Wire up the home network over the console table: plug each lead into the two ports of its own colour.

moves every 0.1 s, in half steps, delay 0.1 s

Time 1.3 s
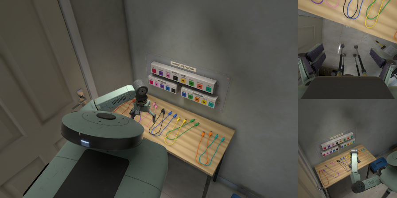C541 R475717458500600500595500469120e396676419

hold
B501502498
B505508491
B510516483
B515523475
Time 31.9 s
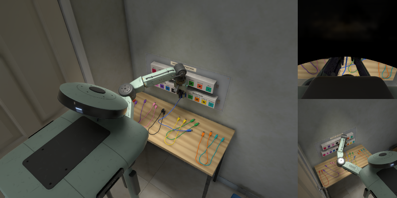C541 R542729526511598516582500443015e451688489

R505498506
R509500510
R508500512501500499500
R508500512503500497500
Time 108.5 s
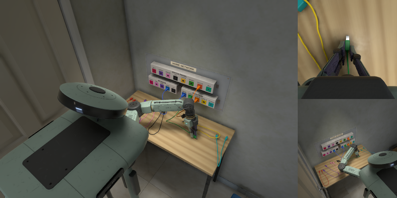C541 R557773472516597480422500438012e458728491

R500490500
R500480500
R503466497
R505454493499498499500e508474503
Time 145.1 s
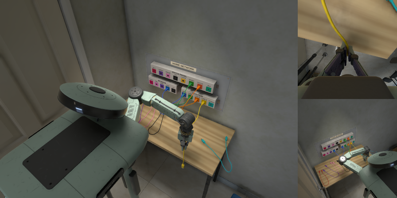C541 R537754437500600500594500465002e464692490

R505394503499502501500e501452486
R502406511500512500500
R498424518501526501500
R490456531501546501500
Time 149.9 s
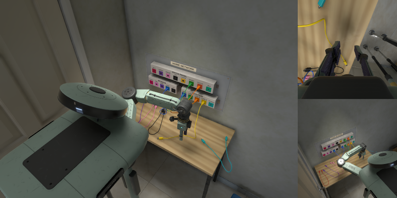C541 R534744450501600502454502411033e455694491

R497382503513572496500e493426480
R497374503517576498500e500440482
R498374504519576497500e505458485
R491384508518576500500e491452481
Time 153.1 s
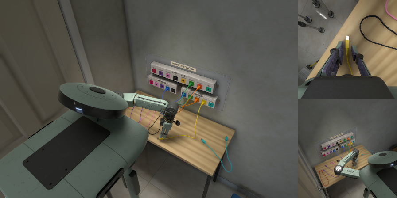C541 R504768468473596500499500600023e433703490

R500530500e501514501
R500522500500500500500
R500514500
hold
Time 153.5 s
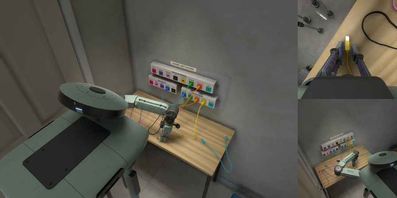C541 R504773468473596500499500600023e433706490

R500502500
R500500500500500500477
hold
hold
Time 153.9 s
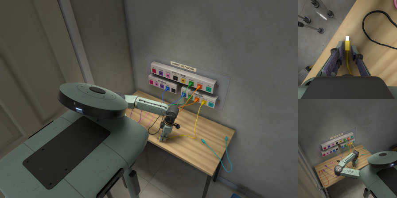C541 R504773468473596500499500600015e433706490

hold
hold
hold
hold
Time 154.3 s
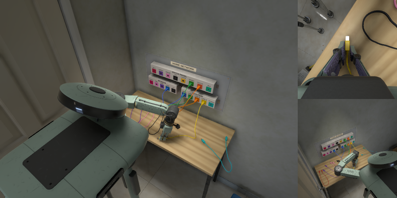C541 R504773468473596500499500600012e433706490

hold
hold
hold
R500492500
R500480500
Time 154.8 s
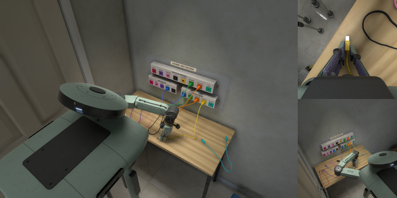C541 R504773468473596500499500600012e433706490

R500464500501496499500
R499452501502490496500
R497440503503476492500e469470490
R496434504504462486500e458468484
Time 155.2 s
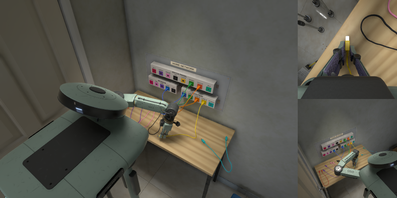C541 R504765468476597499494499600012e430701488

R495436507502446482500e443476479
R494440508501434477500e432484472
R494440508501426475500e430484466
R492440510503426476500e430482464
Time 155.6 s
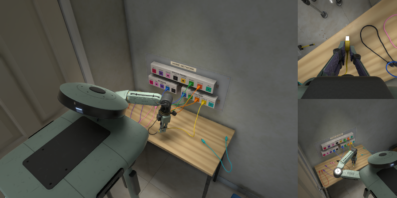C541 R503751470492600494453501588012e416696483

R494440511504424478500e438474461
R494440511505422479500e447466459
R491440511508422485500e458456460
R491438511509424489500e470444460
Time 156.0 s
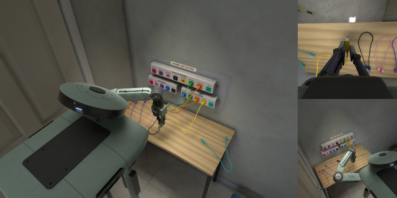C541 R501737472511599500413510548012e404689474

R492442512506428489500e474444459
R492446510499432487500e477456462
R494450508488438481500e471484467
R495456507474450475500e463514474
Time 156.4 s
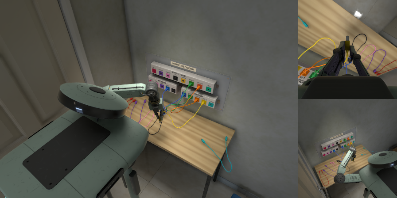C541 R499725474518598509402518497012e398680466

R497462505462458470500
R497464503454464466500
R497464503449464468500e464558487
R497462505449464470500e467552484
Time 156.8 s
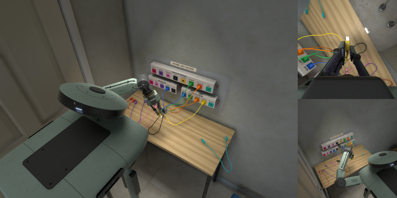C541 R499716475540591489414533460012e390691462

R497456505448460475500e474538483
R497452505444456480500e477524480
R497448508444452486500e476512476
R498450513442450490500
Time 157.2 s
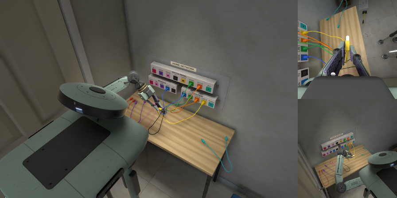C541 R498706476561574472438522424012e384696458

R505458520440450492500e493538501
R514468528438452494500e506564522
R525482537435458494500e518568532
R532490544434460495500
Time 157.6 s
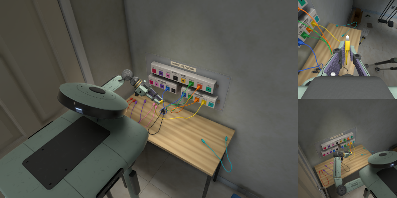C541 R500698481576557467471484406012e385707461

R538496549429462496500
R537498550428466498500
R537498550425470497500
R537496550425474497500e563632549
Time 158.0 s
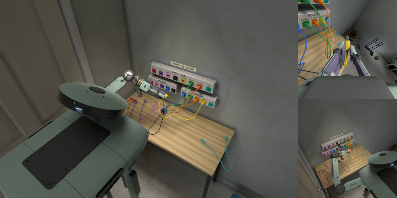C541 R507697491586536464493437422012e389711465

R537496550422478497500e575652551
R538502554419482497500e568614533
R537500550429488499500e555568523
R538502549439492498500e556556520
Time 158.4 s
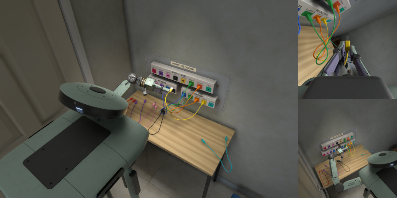C541 R514696501591515462500407463012e400733472

R540508553453494499500e551534521
R541512555469496498500e547516522
R542516556486498499500e545496527
R544520558494500500500e548492527
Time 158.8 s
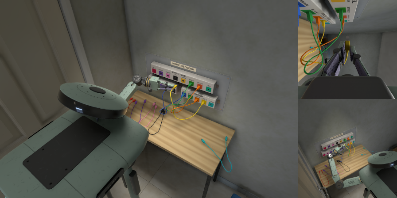C541 R524698514593500463500400499012e415740479

R537520553e543488524
R533516546
R524510532
R515508519
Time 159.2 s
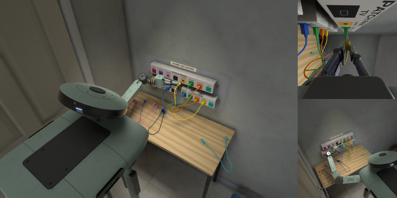C541 R532702525593500463500400501012e424738484

R505504509
hold
hold
R505498509499498501500
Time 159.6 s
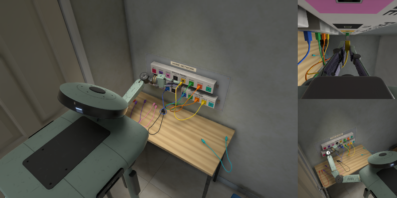C541 R533703527593500463500400500012e424738484

R511498515e517498507
R512500516499500501500e526502509
R511502515e524506506
R507500507
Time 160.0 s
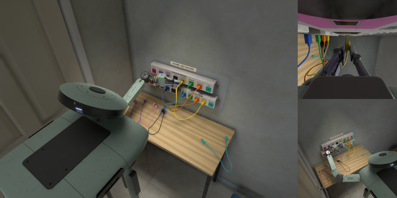C541 R535703530593501463501400501012e429738485

hold
hold
R504500507
R508500512500498500500
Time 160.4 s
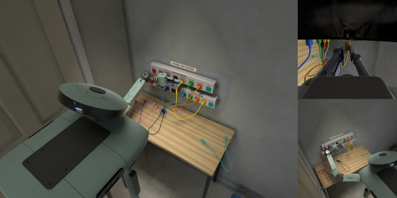C541 R535703530593501463502400502012e429738485

R509500513500496500500
R509502516
R509504519499494499500
R508506517
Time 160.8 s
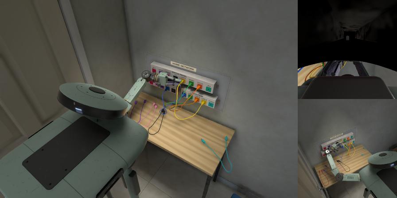C541 R537703532593501464501400502012e431737486

R508506517500492500500
hold
hold
R502502509500496500500
